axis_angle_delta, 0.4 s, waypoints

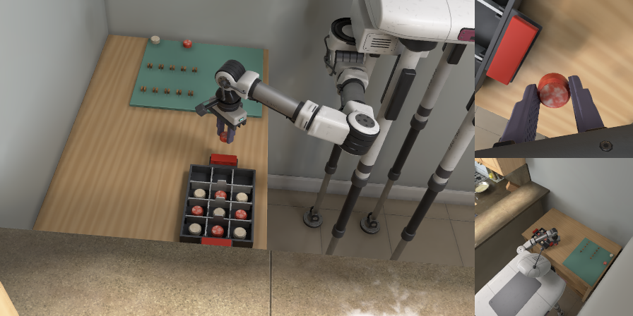R 591 234 90, 0 -1 -100, 70 -72 1, 31. Base. Camera 602 1287 1140, -4 -68 -74, -100 -3 8

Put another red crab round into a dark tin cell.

position: -6.0 11.3 -1.5; rotation: 0.85 0.47 0.26 0.2; gripper: 3.0
